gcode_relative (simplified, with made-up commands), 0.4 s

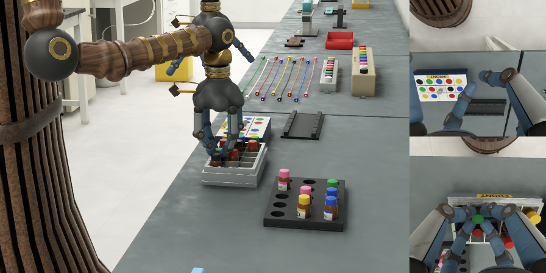R 472 -112 75, 0 0 -100, 74 67 0, 19, tips 0 -18 179, 19 0 179, 0 20 178, -19 0 179. L 398 320 173, 1 0 -100, -65 76 0, 12, tips 0 16 179, 146 0 158, 0 -16 179, -146 0 158. Camera 676 -1697 625, -14 94 -31, 99 14 -2

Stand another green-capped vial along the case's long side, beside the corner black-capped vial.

T1 G91 G1 X0.1 Y0.0 Z2.0 A0.0 B0.0 C0.0 S27.1
T1 M100 (thumb) 0.0 -5.6 -0.2
T1 M100 (index) 4.7 0.0 -0.1
T1 M100 (middle) 0.0 5.0 0.0
T1 M100 (ring) -5.5 0.0 0.0
T2 G91 G1 X0.0 Y0.0 Z0.0 A0.0 B0.0 C0.0 S11.7
